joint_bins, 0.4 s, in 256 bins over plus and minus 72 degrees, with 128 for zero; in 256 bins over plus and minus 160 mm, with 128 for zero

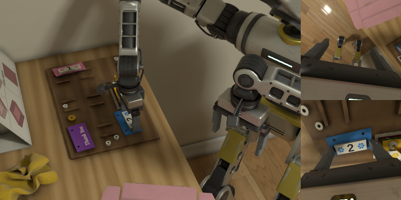R joints -35 116 8 121 -85 55 67, 337 -356 29, 0 0 -100, -47 -88 0, 92. L joints 112 22 -85 95 -68 101 -105, 401 49 268, 0 0 -100, 0 -100 0, 110. Torso joints 352. Base. Camera 1176 400 1159, -57 -46 -68, -63 77 1

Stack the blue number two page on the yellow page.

128 128 128 129 127 128 129 174 128 128 128 128 128 128 128 255 128 128 128 128
